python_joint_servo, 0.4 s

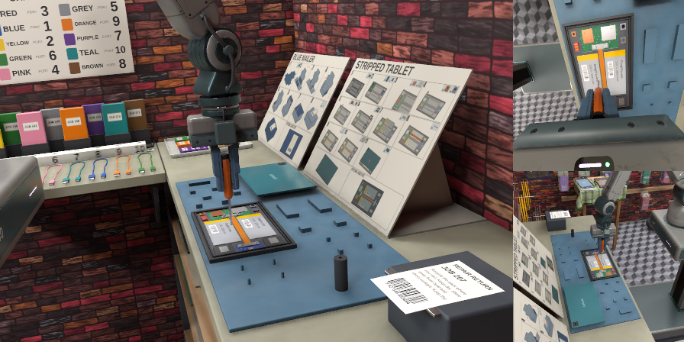R joints -2 35 11 117 -13 29 -68, 499 86 101, 0 0 -100, 100 1 0, 15. Torso joints 571. Base. Camera 406 -747 359, 17 95 -28, 98 -19 -8
arm.servo_j([-0.039, 0.610, 0.191, 2.040, -0.231, 0.511, -1.186])
arm.gripper.move(0.015)
torso.move(0.571)
base.move(0.000, 0.000, 0.000)

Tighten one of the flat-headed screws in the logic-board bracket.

arm.servo_j([0.026, 0.649, 0.383, 2.012, -0.437, 0.559, -1.793])
arm.gripper.move(0.000)
